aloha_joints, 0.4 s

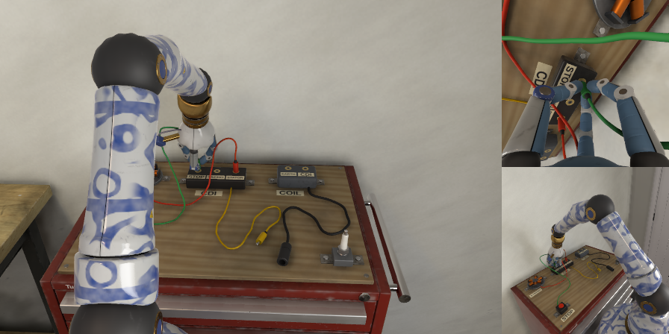R joints -2 32 -7 89 15 42 -12, 641 -5 56, 31 9 -95, 95 -3 31, 9, tips 0 -13 146, 11 5 145, -10 7 145. Torso joints 580. Base. Camera -281 -185 620, 85 4 -53, 5 -100 0
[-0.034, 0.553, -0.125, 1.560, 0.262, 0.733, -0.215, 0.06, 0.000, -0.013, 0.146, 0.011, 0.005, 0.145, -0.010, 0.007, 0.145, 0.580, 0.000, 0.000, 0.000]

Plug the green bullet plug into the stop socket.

[-0.032, 0.565, -0.123, 1.562, 0.265, 0.723, -0.218, 0.00, 0.000, 0.000, 0.139, -0.006, -0.004, 0.135, 0.007, -0.003, 0.134, 0.579, 0.000, 0.000, 0.000]
